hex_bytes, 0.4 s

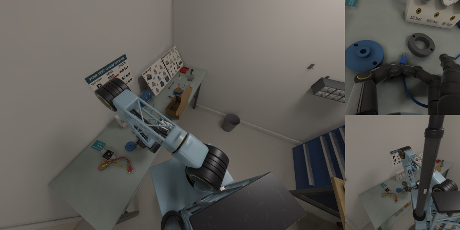R -297 975 456, -59 64 49, 53 -15 84, 0, tips 0 -14 159, 30 101 174, 0 9 159, -30 115 165. Base. Camera 987, 0 80 60, 100 0 0

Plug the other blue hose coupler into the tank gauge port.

9E48736CE81B81B800FFF8008008008007EE808800800800800800800800800803
